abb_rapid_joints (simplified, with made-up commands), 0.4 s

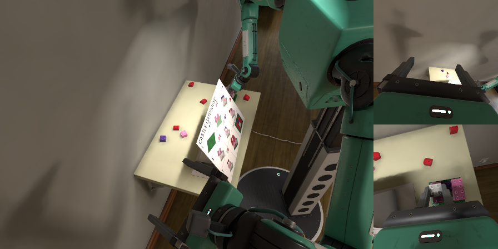R joints 24 72 -104 117 -23 -64 -48, 265 -433 99, 53 -25 -81, -43 -90 1, 31. L joints 20 42 29 114 -87 88 -7, 537 420 636, 65 -68 -34, -61 -73 30, 110. Torso joints 915. Base. Camera 491 637 1065, 1 -66 -75, -99 7 -8
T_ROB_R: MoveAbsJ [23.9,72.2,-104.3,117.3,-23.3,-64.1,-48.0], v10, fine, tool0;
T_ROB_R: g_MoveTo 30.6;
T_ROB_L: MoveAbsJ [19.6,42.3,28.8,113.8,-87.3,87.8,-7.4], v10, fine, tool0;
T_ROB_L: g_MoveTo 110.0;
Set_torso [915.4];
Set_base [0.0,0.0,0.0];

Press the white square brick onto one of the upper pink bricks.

T_ROB_R: MoveAbsJ [24.4,71.6,-103.8,115.3,-22.4,-62.5,-48.3], v40, fine, tool0;
T_ROB_R: g_MoveTo 19.6;
